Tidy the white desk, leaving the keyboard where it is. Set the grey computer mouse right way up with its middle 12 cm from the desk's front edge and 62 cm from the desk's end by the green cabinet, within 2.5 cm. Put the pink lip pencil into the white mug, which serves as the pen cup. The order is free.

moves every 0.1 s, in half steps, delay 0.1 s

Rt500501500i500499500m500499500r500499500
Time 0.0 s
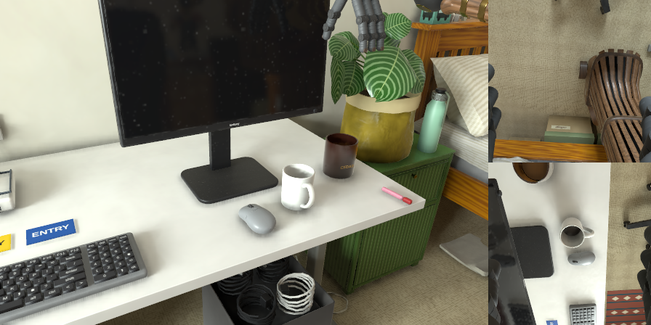C527 R558538473500600500547500412126t500425645i523574647m500574647r477574647e620516520 L674563287500600500453500588126t500576645i523426647m500426647r477426647e754480270

R494502496498500501500t500509500i500491500m500491500r500491500
R486508490493500505500t500512500i500488500m500488500r500488500
R476516479488500508500t500511499i500489499m500489499r500489499e483540495
R463526467482498510500t500508499i500490499m500490499r500490499e483540493
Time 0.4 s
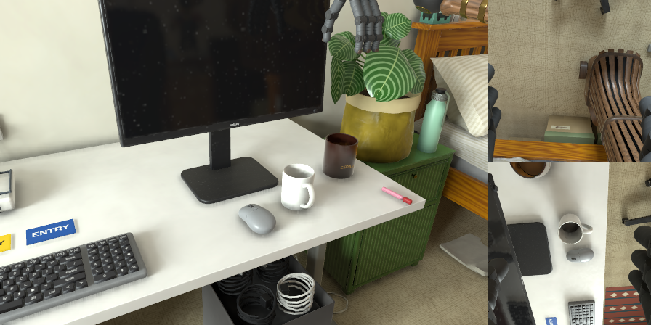C527 R553541470496600494547496412106t500437645i523560647m500560647r477560647e618519520 L674563287500600500453500588126t500576645i523426647m500426647r477426647e754480270

R455530457479498512500t500507500i500496500m500496500r500496500e468568482
R446532438472498516500t500506500i500495500m500495500r500495500e458586470
R442534427469500515500t500503500i500499500m500499500r500499500e464578470
R441534423467500514500t500503501i500494500m500494500r500494500e470570468
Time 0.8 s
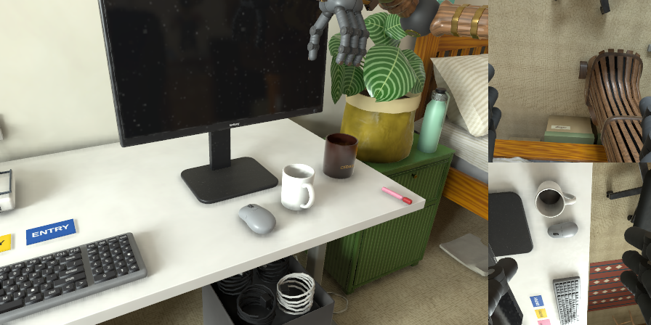C527 R543547458487596476549485414096t500442645i523555647m500555647r477555647e611535515 L674563287500600500453500588126t500576645i523426647m500426647r477426647e754480270

R444534420467498514500t500499499i500498500m500498500r500498500
R448536419467498514500t500503499
R450536418464498513500t500512500i500494500m500494500r500494500
R452536419464496511500t500502500i500500501m500500501r500500501
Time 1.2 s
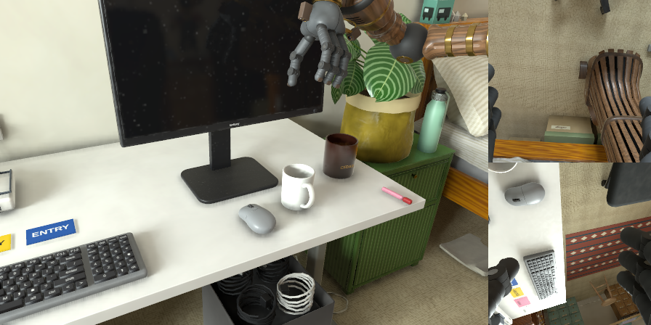C527 R530556437479583449553466422085t500448645i523551647m500551647r477551647e605550507 L674563287500600500453500588126t500576645i523426647m500426647r477426647e754480270

R457538420465498508500i500501500m500501500r500501500
R461544425464498506500
R466548429463500509500
R471550436463500509500
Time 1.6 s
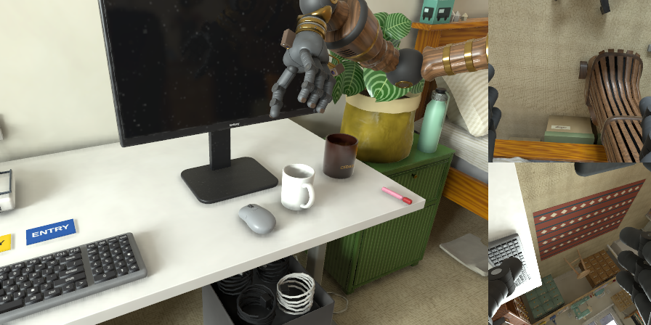C527 R522564422476568431556451433090t500446645i523553647m500553647r477553647e604563499 L674563287500600500453500588126t500576645i523426647m500426647r477426647e754480270

R476552445465502508500
R478554455465504508500
R481554464465506508500
R482554474465510510500
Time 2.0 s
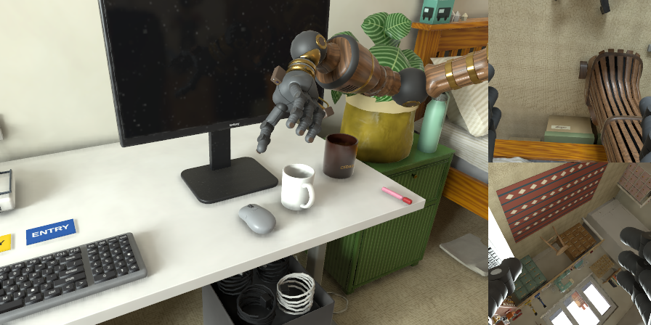C527 R517575411470546416558438446090t500445645i523553647m500553647r477553647e608574495 L674563287500600500453500588126t500576645i523426647m500426647r477426647e754480270

R486552486468514511500
R486548496470518513500
R487540505473522514500
R486536514477524514500
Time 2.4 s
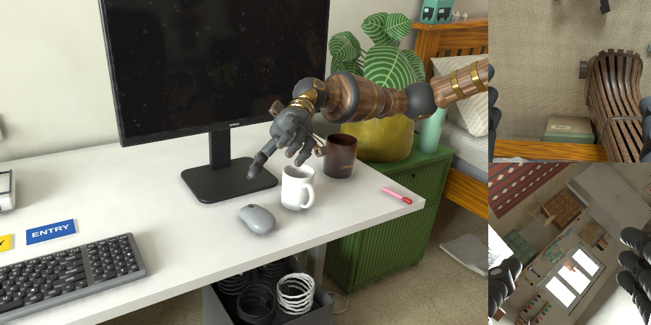C527 R513585410456523413557433453090t500445645i523553647m500553647r477553647e617582496 L674563287500600500453500588126t500576645i523426647m500426647r477426647e754480270

R486530522480526516500
R486524526484530514500
R487520528488532513500
R487516530489534512500
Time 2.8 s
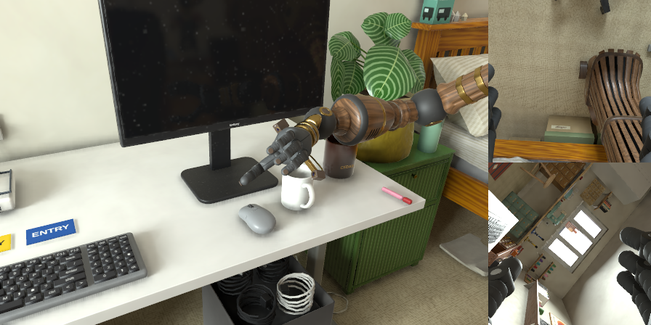C527 R509591417434506425553433448090t500445645i523553647m500553647r477553647e624586497 L674563287500600500453500588126t500576645i523426647m500426647r477426647e754480270

R486514533491534510500
R487510534492536507500
R487508534496536506500
R489506534497536503500
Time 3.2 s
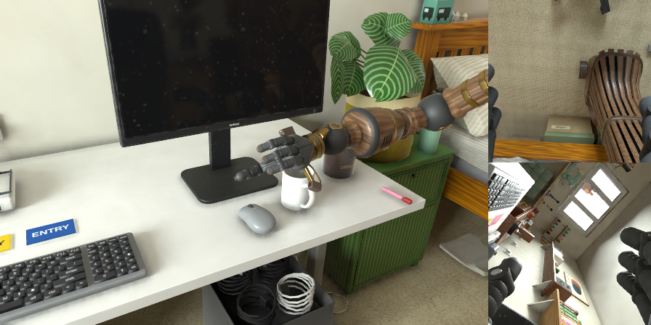C527 R506593424418499442543433440090t500445645i523553647m500553647r477553647e630590497 L674563287500600500453500588126t500576645i523426647m500426647r477426647e754480270

R489504534498538501500
R490504531499538496500
R491508529502536493500
R492506526503534490500
